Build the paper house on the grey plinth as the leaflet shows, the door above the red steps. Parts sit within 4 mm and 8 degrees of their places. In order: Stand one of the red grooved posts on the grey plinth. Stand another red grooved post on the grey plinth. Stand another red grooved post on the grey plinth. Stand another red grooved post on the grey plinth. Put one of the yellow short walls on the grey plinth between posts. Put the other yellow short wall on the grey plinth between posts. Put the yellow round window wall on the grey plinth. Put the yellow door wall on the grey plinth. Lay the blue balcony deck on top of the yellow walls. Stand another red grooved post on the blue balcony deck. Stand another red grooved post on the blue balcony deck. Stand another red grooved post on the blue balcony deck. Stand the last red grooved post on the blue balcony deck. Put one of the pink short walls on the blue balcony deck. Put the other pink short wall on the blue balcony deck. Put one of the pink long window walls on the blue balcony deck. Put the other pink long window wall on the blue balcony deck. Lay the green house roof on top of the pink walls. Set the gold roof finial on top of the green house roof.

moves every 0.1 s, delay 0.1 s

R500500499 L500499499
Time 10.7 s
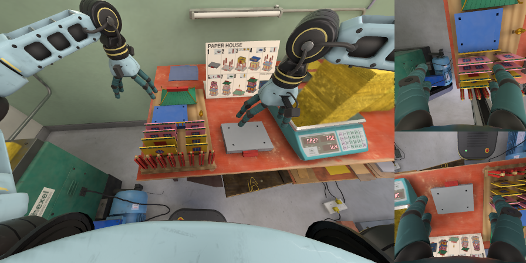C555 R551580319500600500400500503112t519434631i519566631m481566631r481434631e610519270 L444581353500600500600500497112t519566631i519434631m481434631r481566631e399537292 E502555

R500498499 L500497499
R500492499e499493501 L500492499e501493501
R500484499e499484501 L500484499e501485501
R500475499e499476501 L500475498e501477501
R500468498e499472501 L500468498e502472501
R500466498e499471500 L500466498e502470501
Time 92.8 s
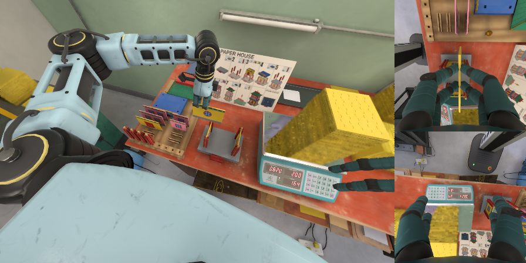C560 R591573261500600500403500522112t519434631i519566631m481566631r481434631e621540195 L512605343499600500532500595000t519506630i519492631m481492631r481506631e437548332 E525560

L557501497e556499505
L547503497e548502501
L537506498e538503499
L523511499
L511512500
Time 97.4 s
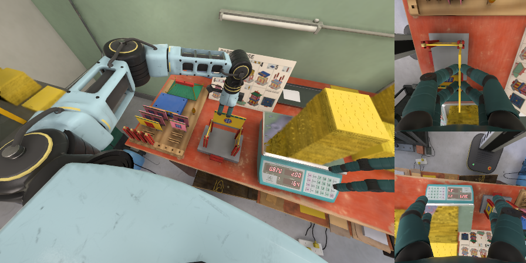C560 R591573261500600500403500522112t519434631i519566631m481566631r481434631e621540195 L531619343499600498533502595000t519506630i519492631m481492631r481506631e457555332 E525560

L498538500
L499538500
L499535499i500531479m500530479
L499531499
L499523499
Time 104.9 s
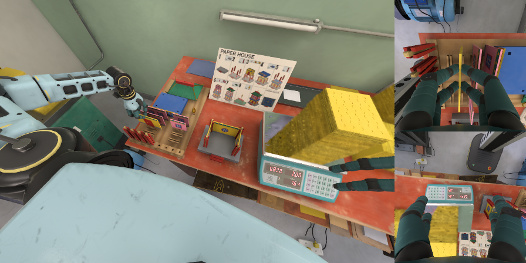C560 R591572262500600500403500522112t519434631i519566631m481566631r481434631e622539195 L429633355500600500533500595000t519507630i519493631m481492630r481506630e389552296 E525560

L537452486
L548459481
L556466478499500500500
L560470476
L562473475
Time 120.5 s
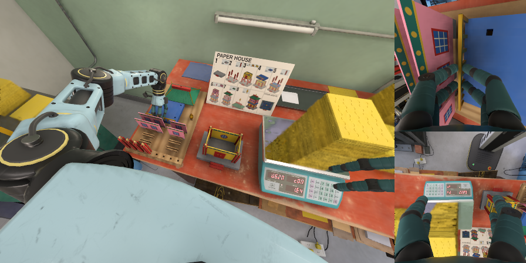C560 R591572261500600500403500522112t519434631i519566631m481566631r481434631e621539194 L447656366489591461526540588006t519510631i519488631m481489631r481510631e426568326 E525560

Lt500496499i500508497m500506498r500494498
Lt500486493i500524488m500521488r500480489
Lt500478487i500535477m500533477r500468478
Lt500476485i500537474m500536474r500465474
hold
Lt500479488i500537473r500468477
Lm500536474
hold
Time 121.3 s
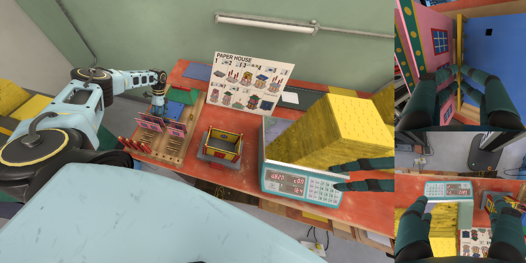C560 R591572261500600500403500522112t519434631i519566631m481566631r481434631e621539194 L447656366489592462526540588000t519507629i519491631m481491630r481507629e426568326 E525560

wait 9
Lt500480488i500537471m500536473r500469478
L499497498500500500500
L499494498502500499500
L499489498506500498500
L499485497511500497500
L499481497515500496500
L499479496519500494500
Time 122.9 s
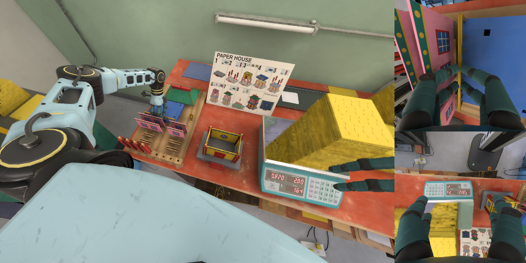C560 R591572261500600500403500522112t519434631i519566631m481566631r481434631e621539194 L447652366491595471527530591000t519508629i519492630m481492630r481507629e417564323 E525560

L499476496521500493500i500536473m500534475
L499473495523500493500
L500473496520500493500t500477487i500533476m500532477r500466476
L500474497
L501480498t500476486m500530478r500465474
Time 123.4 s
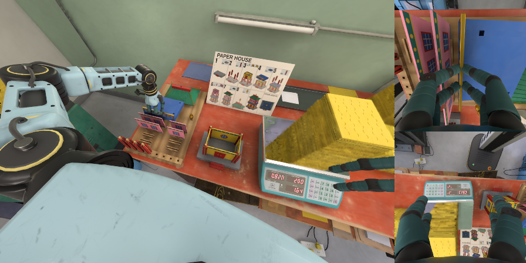C560 R591572261500600500403500522112t519434631i519566631m481566631r481434631e622539195 L447642366499600498528502596000t519510630i519494629m481494629r481509631e402557313 E525560

L501487499502500499500
hold
hold
hold
hold
L500492498
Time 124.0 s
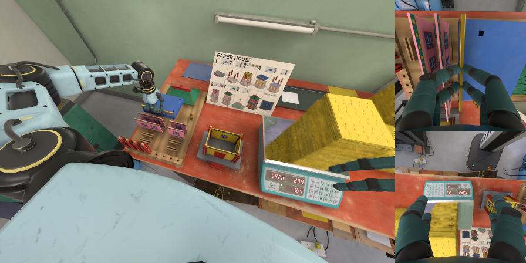C560 R591572261500600500403500522112t519434631i519566631m481566631r481434631e621539195 L447639366500600500529500596000t519510630i519494629m481494629r481509631e400556312 E525560

L502485497i500532477m500530479
L509476494
L518470490
L532469484501500499500
L543471478502500499500
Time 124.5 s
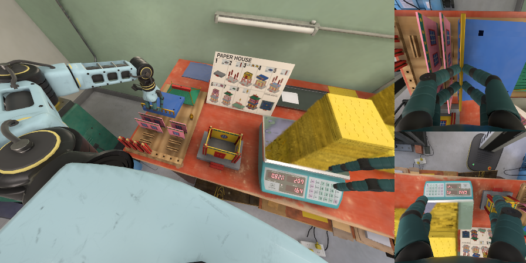C560 R591572261500600500403500522112t519434631i519566631m481566631r481434631e622539195 L451632364500600500528500596000t519510630i519494629m481494629r481509631e400554311 E525560

L551473474t500475485i500531478m500529480r500464473e511494512
L556474471502500499500
L558475470502500499500
L559477469
L559479469502500499500
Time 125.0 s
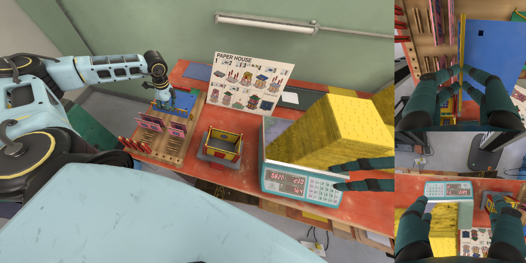C560 R591572261500600500403500522112t519434631i519566631m481566631r481434631e621539195 L471622354501600503528497596000t519509630i519494629m481494629r481509631e406553317 E525560

L560480469
L560483468502500499500
L561486468502500498500e545495525
L561488468502500498500e549497523
L561490468502500498500m500529481r500464472e553498521
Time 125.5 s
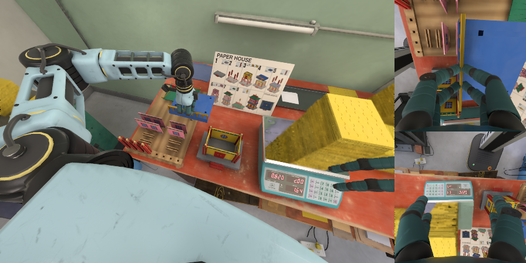C560 R591572261500600500403500522112t519434631i519566631m481566631r481434631e621539195 L495615342502600506528494596000t519509630i519494629m481494629r481509631e421552327 E525560

L560493468e555499518
L557495469502500498500
L552496472
L547497475502500499500
L538500479
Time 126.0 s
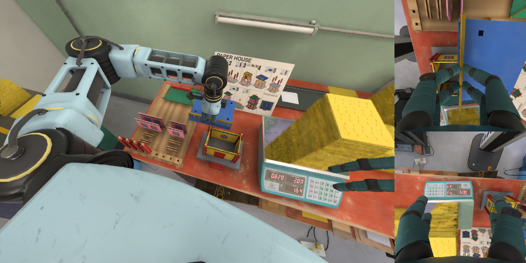C560 R591573261500600500403500522112t519434631i519566631m481566631r481434631e621540195 L516613331503600508528492596000t519509630i519494629m481494629r481509631e439552332 E525560

L530503484501500499500
L518508489
L509510494
L502509497t500475484i500531479m500528482r500464471
hold
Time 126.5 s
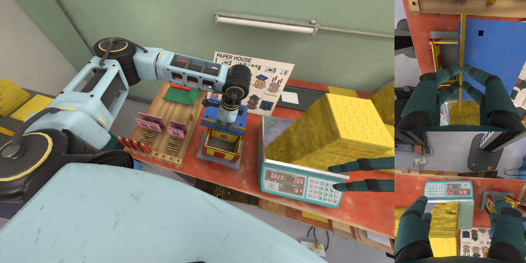C560 R591573261500600500403500522112t519434631i519566631m481566631r481434631e621540195 L528615326503600509528491596000t519509630i519494629m481494629r481509631e451554333 E525560

L499501499501500499500
hold
hold
L498499500
B499499500
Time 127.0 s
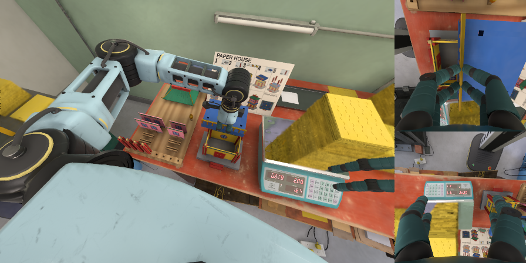C560 R591573261500600500403500522112t519434631i519566631m481566631r481434631e621540195 L528616325504599509528490596000t519509630i519494629m481493629r481509630e451554333 E525560

B493495500
B483488500
B476483500
B478484500
hold
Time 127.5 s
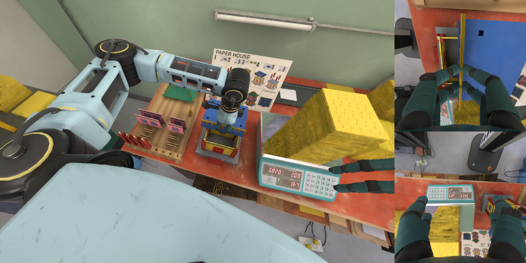C560 R591572261500600500403500522112t519434631i519566631m481566631r481434631e621540195 L528616325504599510528490596000t519509630i519494629m481493629r481509630e451554333 E525560

hold
hold
L497503508
Lm500528483r500463470
hold
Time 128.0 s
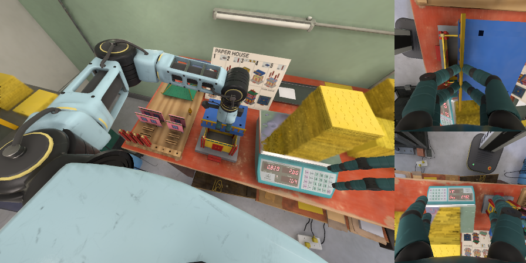C561 R591573261500600499403501522112t519434631i519566631m481566631r481434631e621539193 L528616325504600509528491596000t519509630i519494629m481493629r481509630e451554331 E525560

hold
hold
hold
hold
Li500530480
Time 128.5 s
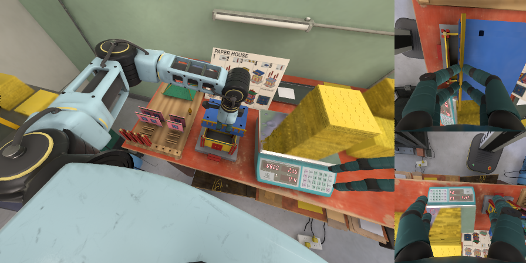C560 R591573261500600500403500522112t519434631i519566631m481566631r481434631e621539194 L528616326504600509528490596000t519509630i519494629m481493629r481508630e451554333 E525560

hold
hold
L497500492
L494501485
L491503473
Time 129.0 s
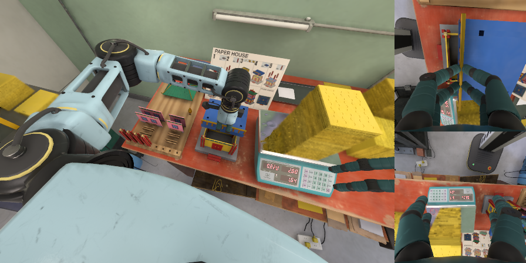C560 R591573261500600500403500522112t519434631i519566631m481566631r481434631e621540195 L528616324504599510528490596000t519509630i519494629m481493629r481508630e451554333 E525560

L488505465500499499500
L488506461
L489506464
L491508473
L494510482
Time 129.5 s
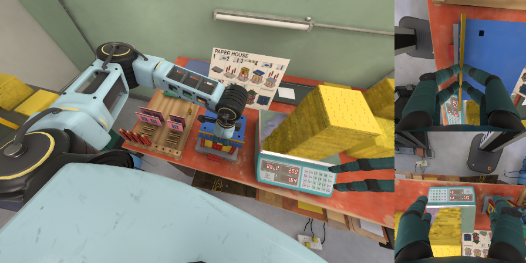C560 R591573261500600500403500522112t519434631i519566631m481566631r481434631e621540195 L524619311504599510527489596000t519509630i519494629m481493629r481508630e451556333 E525560

L496508490
hold
hold
hold
hold
Lt500474484i500530481m500528484r500463469
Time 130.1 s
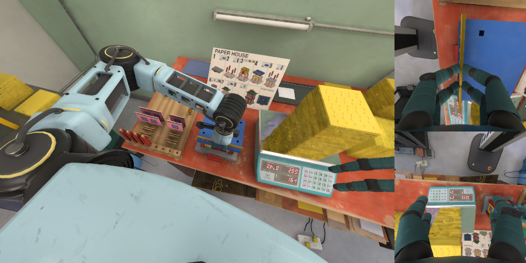C560 R591573261500600500403500522112t519434631i519566631m481566631r481434631e621540195 L523621308504599509527490596000t519509630i519494629m481493629r481508630e451557333 E525560

hold
hold
L498500500
Li500531479m500529482
hold
